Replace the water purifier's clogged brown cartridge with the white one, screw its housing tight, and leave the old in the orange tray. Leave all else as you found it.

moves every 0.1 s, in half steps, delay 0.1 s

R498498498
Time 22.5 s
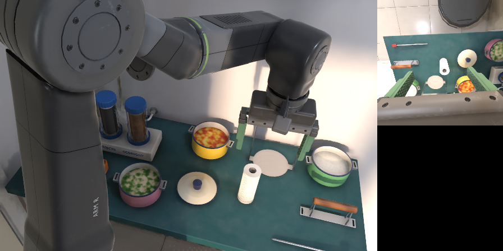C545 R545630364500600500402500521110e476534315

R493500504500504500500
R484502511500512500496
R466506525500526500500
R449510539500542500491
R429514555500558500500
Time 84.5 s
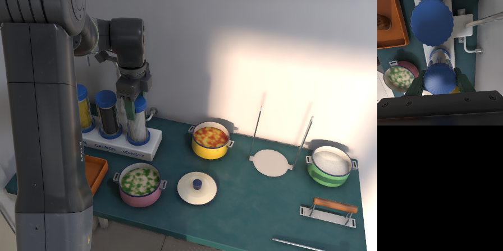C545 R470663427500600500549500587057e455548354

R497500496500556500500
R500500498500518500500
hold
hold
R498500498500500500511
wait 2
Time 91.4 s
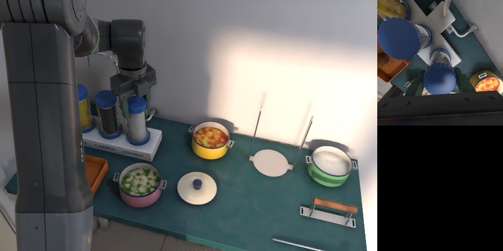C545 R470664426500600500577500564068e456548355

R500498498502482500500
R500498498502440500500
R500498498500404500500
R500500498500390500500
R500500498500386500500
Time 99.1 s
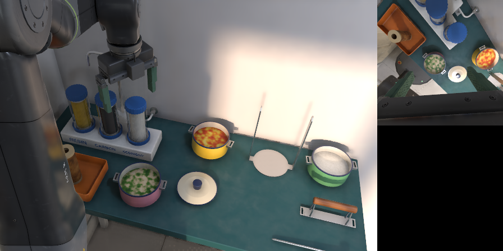C545 R471633403500600500577500564110e457533322

hold
hold
hold
hold
hold
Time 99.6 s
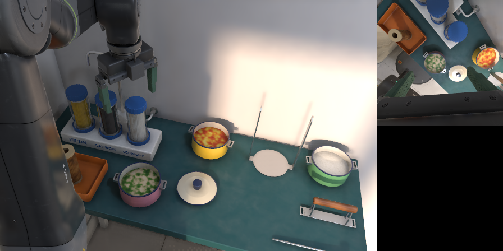C545 R471633403500600500577500564110e457533321

hold
hold
hold
hold
hold
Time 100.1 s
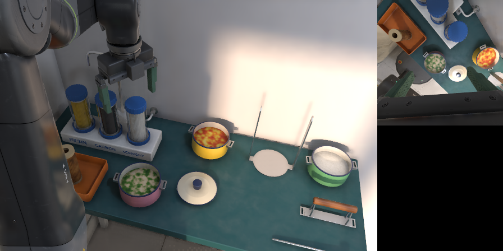C545 R471633403500600500577500564110e457533321

done
